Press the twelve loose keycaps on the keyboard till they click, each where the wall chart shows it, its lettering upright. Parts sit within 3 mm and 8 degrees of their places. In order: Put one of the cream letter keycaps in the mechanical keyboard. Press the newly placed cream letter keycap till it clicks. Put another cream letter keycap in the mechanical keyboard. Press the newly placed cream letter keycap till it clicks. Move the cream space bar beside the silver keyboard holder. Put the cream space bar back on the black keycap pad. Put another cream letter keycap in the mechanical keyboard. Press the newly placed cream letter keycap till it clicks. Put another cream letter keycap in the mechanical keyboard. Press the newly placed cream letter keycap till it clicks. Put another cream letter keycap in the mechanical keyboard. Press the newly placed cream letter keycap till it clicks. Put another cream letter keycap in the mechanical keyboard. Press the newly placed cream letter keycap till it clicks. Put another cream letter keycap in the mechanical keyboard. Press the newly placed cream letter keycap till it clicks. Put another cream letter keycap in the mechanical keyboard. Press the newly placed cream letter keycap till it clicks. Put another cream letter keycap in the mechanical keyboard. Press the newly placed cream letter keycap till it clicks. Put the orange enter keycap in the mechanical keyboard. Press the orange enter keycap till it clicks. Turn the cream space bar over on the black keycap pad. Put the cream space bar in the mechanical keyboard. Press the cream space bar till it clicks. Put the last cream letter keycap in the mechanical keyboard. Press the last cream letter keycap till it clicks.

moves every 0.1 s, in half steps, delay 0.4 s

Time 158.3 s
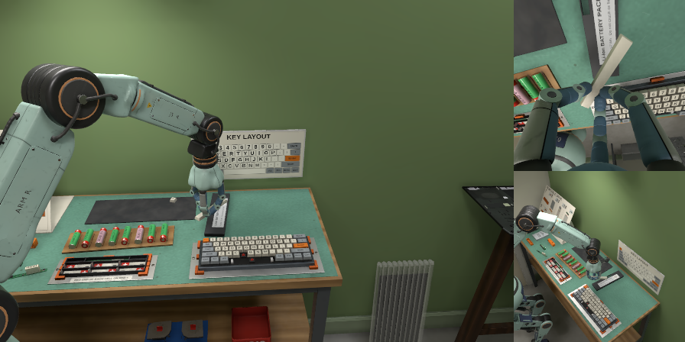C530 R468653465500600500574500433010t500479647i507505647m493505647e418550407

R561518418499556498500
R557526423499540498500
R539534447499522498500
R519538475
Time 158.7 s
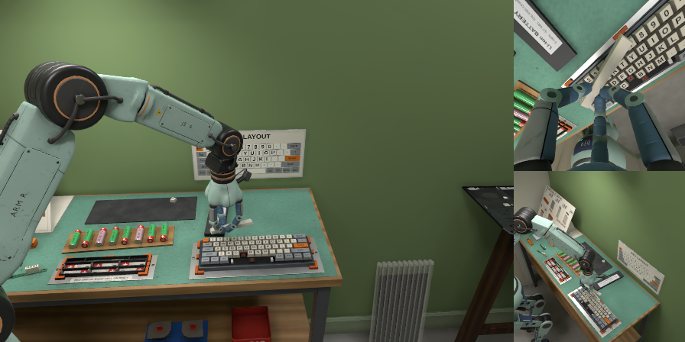C530 R481653448499600500530501405010t500479647i507505647m493505647e423548401

R506528491
R501514497500500500500
hold
hold
